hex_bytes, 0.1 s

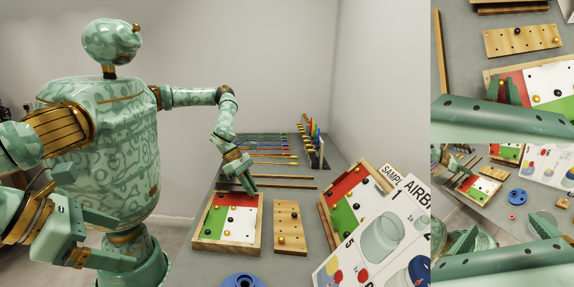R -185 276 335, 63 67 40, 53 1 -85, 110. L 99 418 723, 44 84 -32, -59 0 -81, 15. Base. Camera 474, -2 32 95, 100 7 0

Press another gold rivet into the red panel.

8008008008008008000007E27FD81B800800800FFF800800800
